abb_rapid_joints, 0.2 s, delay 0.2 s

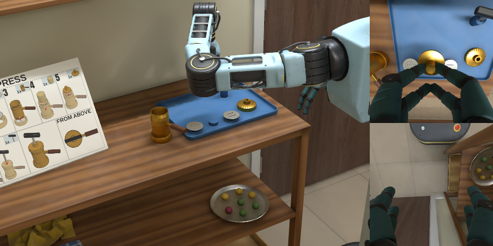R joints 22 9 -39 104 23 -115 -45, 406 -63 -25, 0 0 -100, 0 100 0, 112, tips 19 -66 131, 19 66 131, -19 66 131, -19 -66 131. L joints 75 69 -64 103 -93 102 -54, 460 350 158, 0 -1 -100, 7 -100 1, 10, tips 19 12 131, 19 -14 131, -19 -7 128, -19 4 129. Torso joints 647. Base. Camera -991 1034 948, 79 -33 -51, -41 -91 -5
T_ROB_R: MoveAbsJ [22.4,8.5,-39.1,104.0,22.5,-115.1,-44.9], vmax, fine, tool0;
T_ROB_R: g_MoveTo 111.7;
T_ROB_R: Set_thumb [18.6,-65.8,131.2];
T_ROB_R: Set_index [18.6,65.7,131.2];
T_ROB_R: Set_middle [-18.6,65.7,131.2];
T_ROB_R: Set_ring [-18.6,-65.7,131.2];
T_ROB_L: MoveAbsJ [74.6,69.3,-63.9,102.8,-92.7,102.2,-53.7], vmax, fine, tool0;
T_ROB_L: g_MoveTo 10.0;
T_ROB_L: Set_thumb [19.1,12.0,130.7];
T_ROB_L: Set_index [18.6,-14.3,131.4];
T_ROB_L: Set_middle [-18.6,-6.9,128.4];
T_ROB_L: Set_ring [-18.6,4.3,128.5];
Set_torso [647.1];
Set_base [0.0,0.0,0.0];

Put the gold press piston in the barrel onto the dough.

T_ROB_L: MoveAbsJ [72.4,85.2,-61.3,94.3,-90.9,101.2,-49.3], vmax, fine, tool0;
T_ROB_L: g_MoveTo 0.0;
T_ROB_L: Set_thumb [19.0,0.5,125.4];
T_ROB_L: Set_index [18.6,5.5,122.5];
T_ROB_L: Set_middle [-18.6,3.3,123.4];
T_ROB_L: Set_ring [-18.6,-5.8,122.6];
Set_base [0.0,0.1,0.0];
